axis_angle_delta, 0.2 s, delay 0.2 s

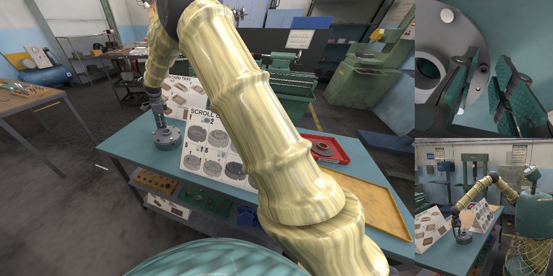R 862 -11 89, 1 2 -100, 100 -5 1, 24. Base. Head -20 40. Camera 131 -30 554, 72 -27 -64, -35 -94 0

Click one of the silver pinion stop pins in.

position: -3.9 3.7 2.3; gripper: 0.0
base: 0.0 0.0 0.0
